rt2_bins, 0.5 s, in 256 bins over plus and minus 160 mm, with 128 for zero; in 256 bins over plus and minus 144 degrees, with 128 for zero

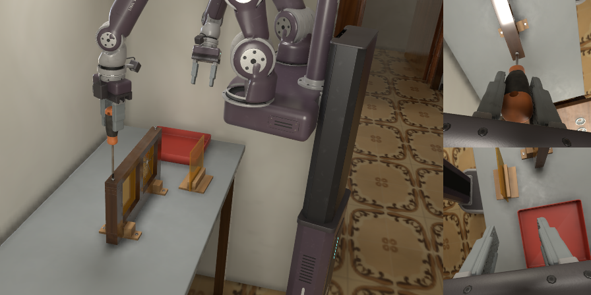R 390 -270 312, -8 42 -91, 98 19 0, 54. L 373 316 374, 0 0 -100, -95 31 0, 33. Base. Camera -326 1354 928, 32 -84 -44, -92 -39 8

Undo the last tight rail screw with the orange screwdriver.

0 128 128 128 128 128 128 107 127 128 128 128 128 72 255 128 128 128
